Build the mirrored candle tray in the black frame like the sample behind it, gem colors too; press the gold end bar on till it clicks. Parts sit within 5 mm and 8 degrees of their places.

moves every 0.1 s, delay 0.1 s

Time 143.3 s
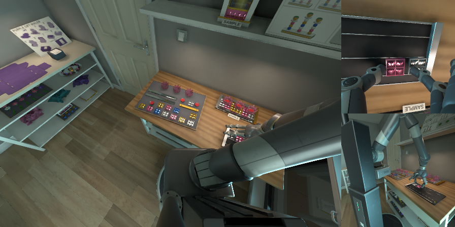C558 R627695322485599508414483547056t500459676i530621660m500538678r470620660e602542280

R495500503r500504497
hold
Rr500501499
hold
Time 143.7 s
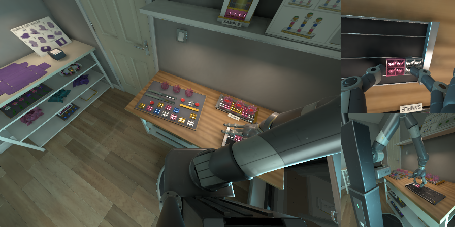C558 R625695322485599508414483547056t500459676i530624657m500538678r470625657e602542281

R500498500t500499500m500501500
R499491500r500503497
R497483502500499500500
R488480507499499499500
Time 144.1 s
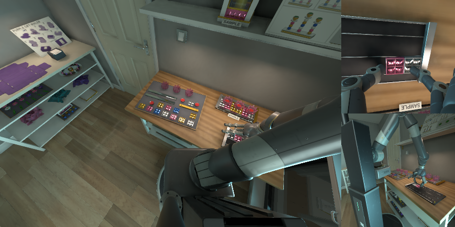C558 R625691323485599508413483547057t500459676i530624657m500539678r470622660e599539280

R478481514499499498500
R467486522499498498500
R459491526499498498500
R455496528499498498500
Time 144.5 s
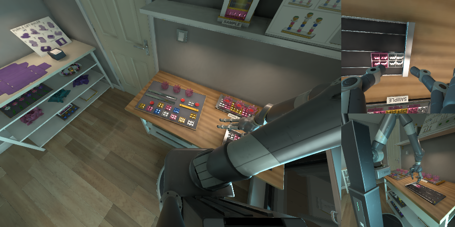C558 R611685331488599506412487545057t500459676i530624657m500539678r470622659e588533284

R454499529499498498500
R454499529499498498500
R454500529499498498500
R454500529499498498500
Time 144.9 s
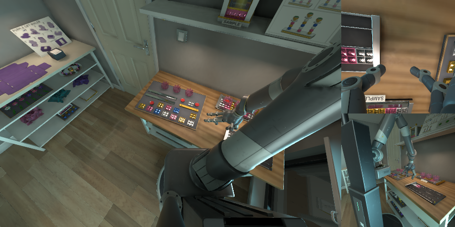C558 R591685344492600504410491543057t500459676i530624657m500539678r470622659e577531294

R454500529499498498500
R454500529499498498500
R454500529499498498500
R454500529499498498500
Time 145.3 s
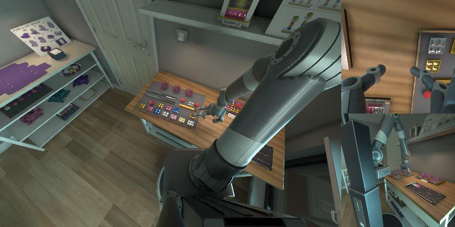C558 R570685357496600501409496540057t500459676i530624657m500539678r470622659e566532304

R456500529499498498500
R460501526499498498500
R466503522500498499500
R476507514500499499500
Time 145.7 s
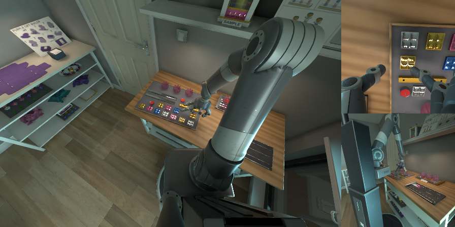C558 R552685368499600500407499538057t500459676i530624657m500539678r470622659e557534313

R487510508500499499500
R494507504
hold
hold
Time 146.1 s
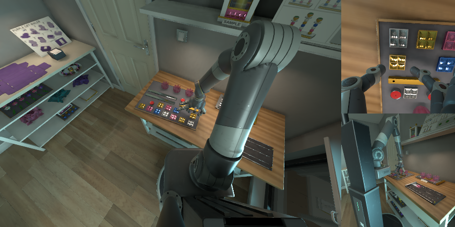C558 R548688371500600499407501537057t500459676i530624657m500539678r470622659e555536317

hold
R501505500
R501512500e498505508
R501516500501500501500e498508512
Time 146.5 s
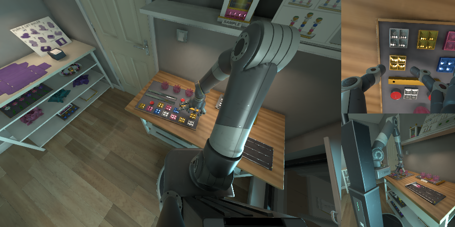C558 R548691371500600500407500537057t500459676i530624657m500539678r470622659e555538319

R500517500e500508512
R500514499e501508511
R500511499e500506508
R500505500e500503504
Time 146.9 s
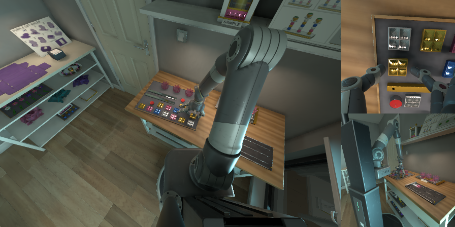C558 R549697370499600500407499537057t500459676i530624657m500539678r470622659e555541324

Re500501501
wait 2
Rt500504500m500496500r500503497
Rm500495500
Rt500504500m500495500
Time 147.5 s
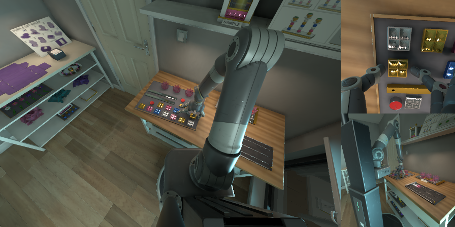C558 R549698370499600501407499537055t500460676i530624657m500537678r470622659e555541324

Rt500504500m500495500r500503497
Rt500505500m500495500
Rm500495500
Rt500500501m500499500
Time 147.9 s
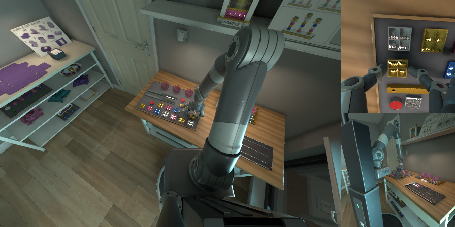C558 R549698370499600500407499537045t500463676i530624657m500532678r470621660e555541324

R500501500t500504499i500498501m500493498r500502498
Rt500508498i500494505m500487496r500499501
Rt500512497i500493506m500482495r500495504
R500499500i500492506m500484495r500493506
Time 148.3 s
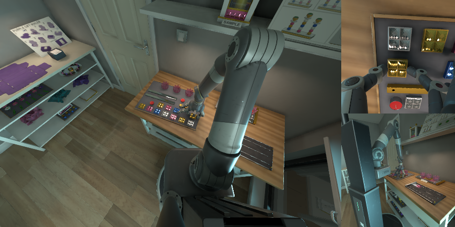C558 R549698370500600500407499537042t500464676i530620661m500530677r470619662e555541324

R500491500t500513497i500492506m500483495r500492506
R502483499500501500500i500492506r500493505
R510480493i500492505r500496503
R520481487500501501500i500492505r500499501
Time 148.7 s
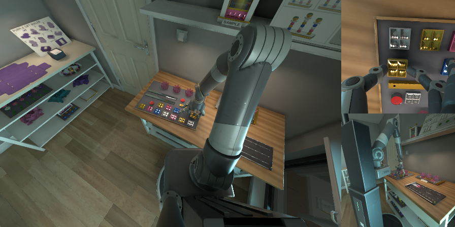C558 R551692369500600501407500538042t500464676i530610669m500530677r470608670e556537319

R532485480i500492505
R541490475500501501500i500492505
R545495473500502501500
R546498472500502501500
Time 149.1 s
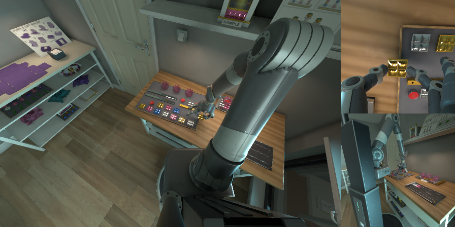C558 R567687359498600501408498540042t500464676i530600674m500530677r470608670e564533308

R546499472500501501500
R546500471500502501500
R546500471
R546500471500501500500
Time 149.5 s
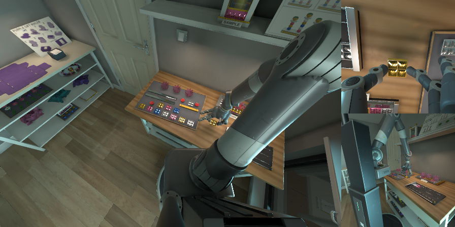C558 R588687346496600502409496542042t500464676i530599675m500530677r470608670e574532299

R546500472500502500500
R546500472500502501500
R546500472500502501500
R547500472
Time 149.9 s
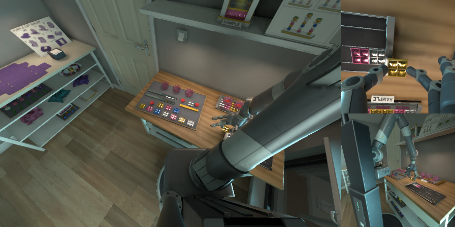C558 R609687334494600503410494544042t500464676i530599675m500530677r470608670e584533290

R546500472500501500500
R546500472501502500500
R545500471501502501500
R544500472
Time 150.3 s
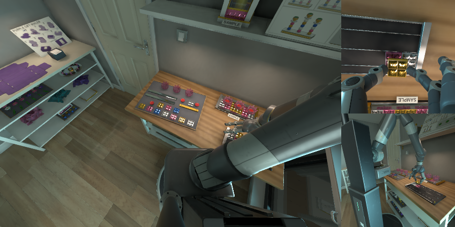C558 R630687321493600504411492546042t500464676i530599675m500530677r470608670e593536281

R539502476500501500500
R532505481500502500500
R519510488
R509512494
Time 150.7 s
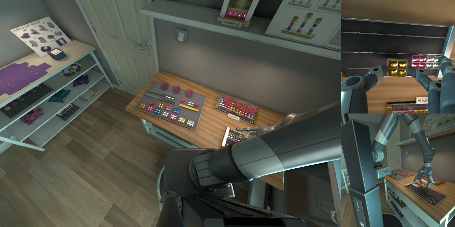C558 R643689313492600505412491547042t500464676i530599675m500530677r470608670e601540277

R503507498
hold
hold
R500500501
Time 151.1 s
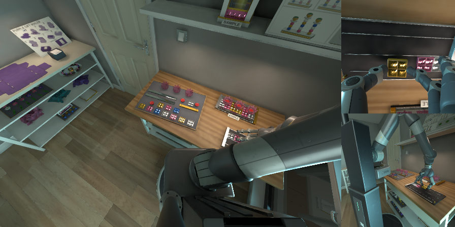C558 R644691312493600504412491547042t500464676i530599675m500530677r470608670e603541277

R500501501
R498506501
R497510502499500499500
R498511502
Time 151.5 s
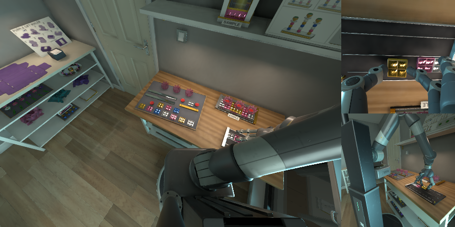C558 R644694313493600504412492547042t500464676i530599675m500530677r470608670e604542278

R499509501
R500506499
R500504499
hold
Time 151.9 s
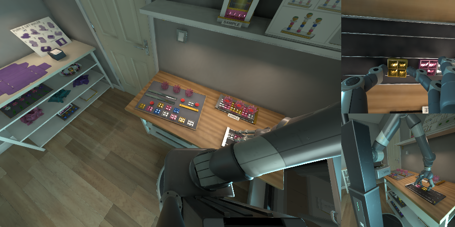C558 R644697313493600503412493547042t500464676i530599675m500530677r470608670e605544279

hold
R500500500501500502500t500509498m500488497
R501499500t500503499m500496499
R501499499501501502500t500499500m500501500
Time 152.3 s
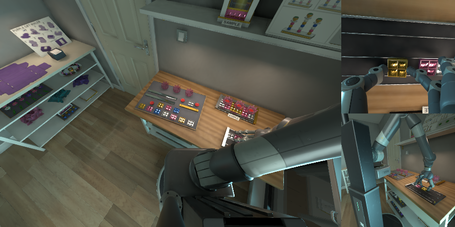C558 R644697313492600504412491547043t500464676i530599675m500530678r470608670e606545278

R501499500502500503500t500498500m500502500
R501498499503500504500t500497500m500503500
R501498499503500505500t500496500m500503500
R496499502i500512492m500506500r500508494
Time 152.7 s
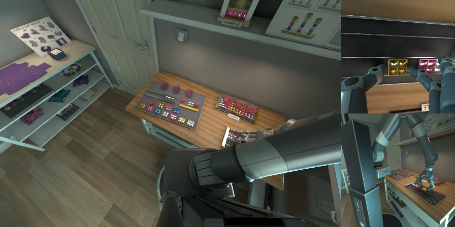C558 R644696312486599508413484547049t500461676i530599675m500534678r470608670e608546274

R490500505i500515491
R485500508t500498500i500516489r500509493
R484500509i500514489r500510492
R487500507i500511491r500508493
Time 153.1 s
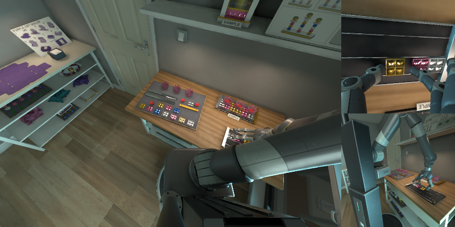C558 R638696315486599508413484547056t500458676i530616664m500538678r470619662e607545276

R491500505r500506495
R495500503t500501500
Rr500503497
hold
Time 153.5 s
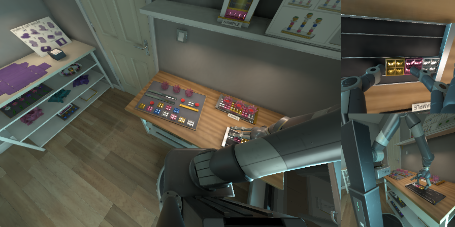C558 R636696317486599508413484547057t500458676i530624657m500538678r470624658e606544277

hold
Rr500503497
R500495500t500499500m500501500r500504496
R499487500
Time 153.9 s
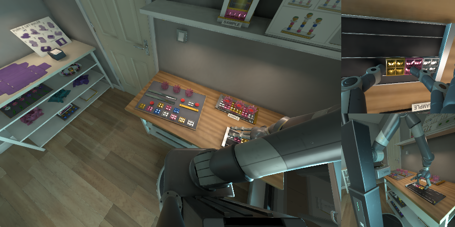C558 R636695317485599508413483547056t500459676i530624657m500539678r470622660e605544276

R493481503
R483480509499499499500
R472484515
R462489521499498498500
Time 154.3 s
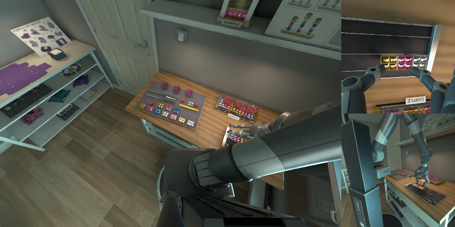C558 R629687320487599507413485547057t500458676i530624657m500539678r470622660e597537277

R455493523499498498500
R452497523499498498500
R451499523499498498500
R451499522499498498500
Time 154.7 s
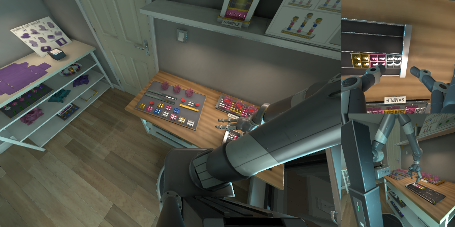C558 R608685331490599505411489544057t500458676i530624657m500539678r470622660e585532285

R451500521499498499500
R451500521499498499500
R451500520499498498500
R450500519499498498500
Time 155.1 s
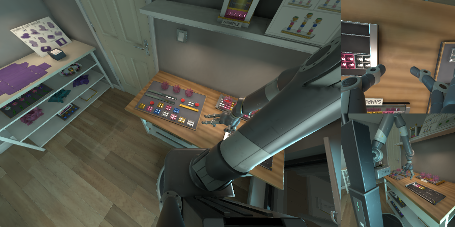C558 R586685340494600503409493542058t500458676i530624657m500539678r470622660e574529293

R450500518499499499500
R450500518499498499500
R450500518499498498500
R450500517500498498500
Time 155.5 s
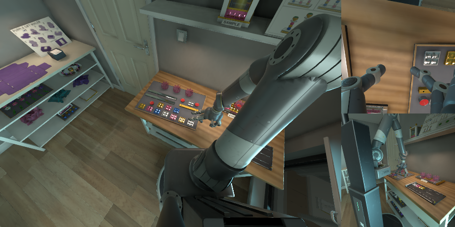C558 R563685348497600501408497540058t500458676i530624657m500539678r470622660e562529301

R452500515500498498500
R458502513
R468505510499499500500
R480509506499499500500
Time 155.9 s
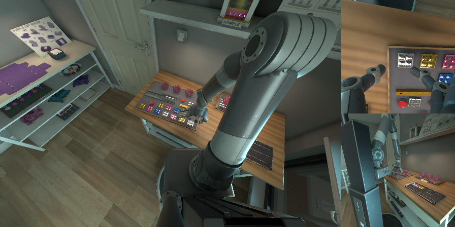C558 R545686353500600500407500538058t500458676i530624657m500539678r470622660e553530307

R490509503
hold
hold
hold
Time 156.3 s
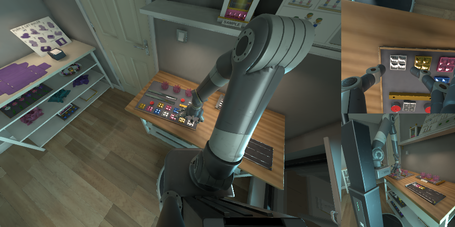C558 R542688354500600499407500537058t500458676i530624657m500539678r470622660e551532310

hold
R500506500
R500512500501499499500
R500517500
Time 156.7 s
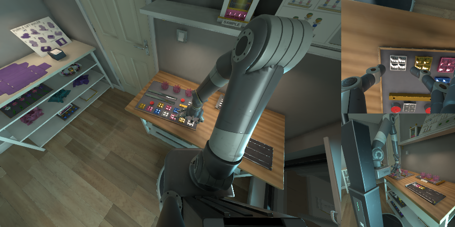C558 R542691354500600500407500537058t500458676i530624657m500539678r470622660e551533312

R500518499
R501514499
R501510500
R500505500
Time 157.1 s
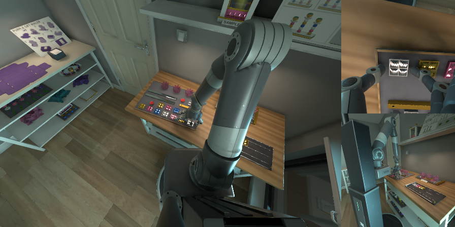C558 R542698354500600500407500537058t500458676i530624657m500539678r470622660e550537318

hold
Rm500501501
hold
Rt500504501m500497501r500503497
Rt500505500m500496500
Rt500505500m500495500
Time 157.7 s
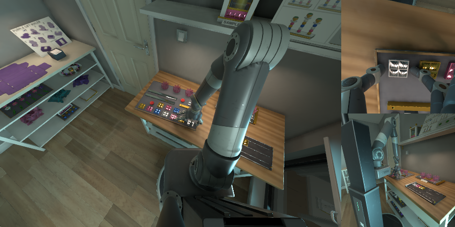C558 R542698354500600501407500536055t500460676i530624657m500538678r470621660e550537318

Rt500505500m500495500
Rt500505500
Rt500505500m500495500
Rt500505500m500495500
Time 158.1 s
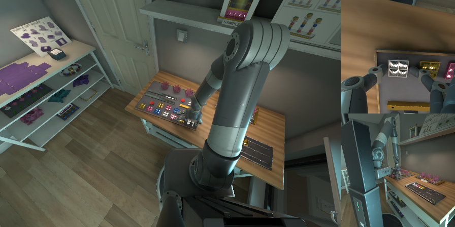C558 R542698354500600501407500536049t500464676i530624657m500537678r470621660e550537318

Rt500505500m500495500
Rt500505500m500494500
Rt500501499m500498499
Rt500505499i500498502m500491498r500502498
Rt500509497i500493506m500484496r500498501
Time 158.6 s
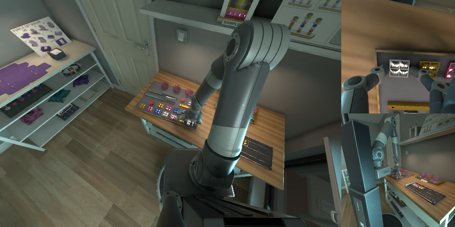C558 R542698354500600501407500536045t500468676i530624658m500536678r470620661e550537318

R500500500t500512497m500480495r500495504
R500492500i500492506r500494505
R503483499i500492506r500495503
R512480497500501500500i500492506r500496502
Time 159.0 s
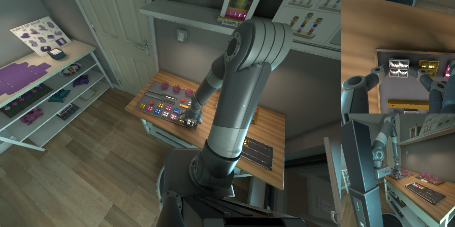C558 R543694354501600501407500537042t500468676i530615665m500534678r470612668e551534315

R522481495i500492505r500497502
R535485492500501500500i500492505r500492505
R545490488500502500500i500493504
R549495485499502500500i500492504r500495503
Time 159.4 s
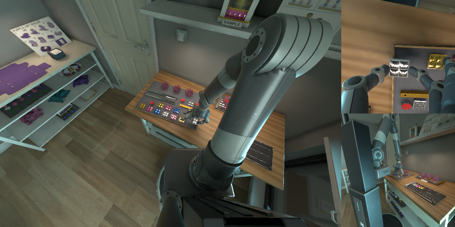C558 R558687351500600501408500539042t500468676i530605671m500534678r470604672e558530305

R550498482499502500500t500512496r500497501
R549499479500502500500i500494503r500498501
R549500476500502500500t500512497i500494503r500497501
R548500474500502499500r500496502
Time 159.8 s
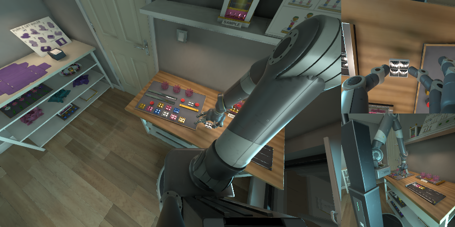C558 R580687341500600501409499541042t500469676i530597675m500534678r470601674e569529298

R546500473500502499500
R544500471500502499500i500499500r500497501
R543500469499502499500
R541500467499502500500r500498501
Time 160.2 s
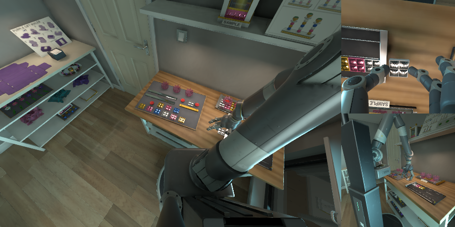C558 R600687329500600501410500544042t500468676i530594676m500534678r470596676e577530290

R538500466500502500500
R532502468500502499500
R525505474
R515509484499501499500
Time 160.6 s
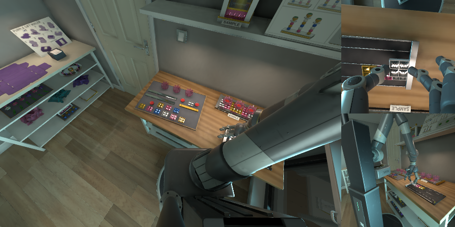C558 R614688315500600501411500546042t500468676i530594676m500534678r470595676e584531283

R507511492
R502508497
hold
hold
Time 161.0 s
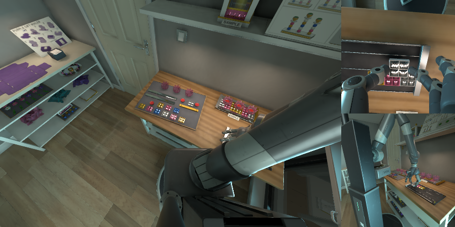C558 R616691313500600500411500546042t500468676i530594676m500534678r470595676e587532284

hold
R502506500
R503512499500501501500
R501512499
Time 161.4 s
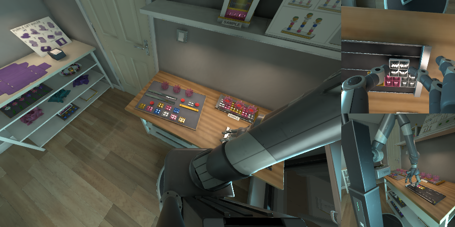C558 R617694312500600500412500547042t500468676i530594676m500534678r470595676e589534285

R500509500
R499506500
R500504500
R500502500
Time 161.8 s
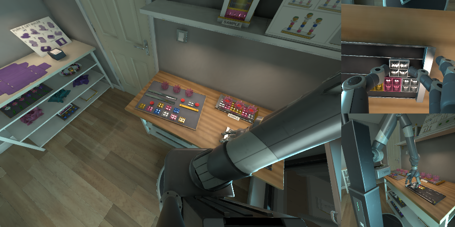C558 R617697312500600500412500547042t500468676i530594676m500534678r470595676e592536287

hold
R500500500
hold
Rt500509498m500486497
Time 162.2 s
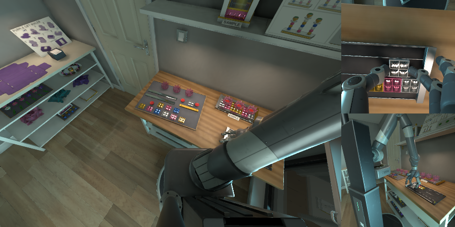C558 R617697312500600500412500547042t500469676i530594676m500534678r470595676e592536287

R500500500501500501500t500503499m500495499
R500499500502500502500t500499500m500501500
R501498499502500504500t500498500m500502500
R501497499503500506500t500497500m500503500
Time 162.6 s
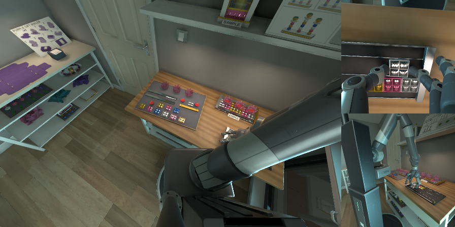C558 R617697312497600502412496547046t500467676i530594676m500536678r470595676e594536283

R501496499505501509500t500496500m500504500
R500495499506501511500t500493500i500514493r500514492
R496497502504500507500i500520489m500501500r500517491
R490500506i500520488r500519489
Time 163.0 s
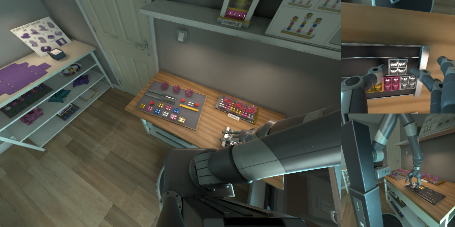C558 R616695313484598509413482547054t500461676i530606671m500539678r470606671e599539273

R484501509i500516489r500514490
R483501509i500511491r500507494
R486501507t500499500i500507494r500505496
R490500505500500499500i500503497r500505496
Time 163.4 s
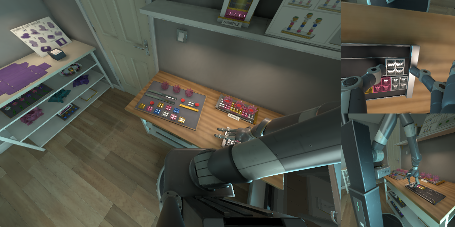C558 R610696316484598508413482547056t500459676i530621661m500539678r470616664e598538276

R494500503t500499500i500505496
Rr500505496
Ri500503497r500505496
hold
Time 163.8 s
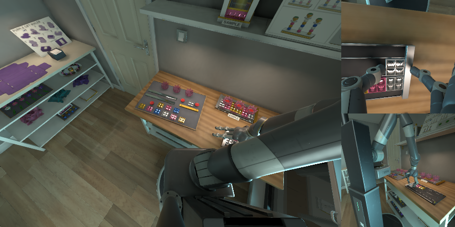C558 R608696317485599508413483547057t500459676i530624657m500539678r470622659e597537277

R500498500m500501500
R500492500
R498484501
R491481507499500500500
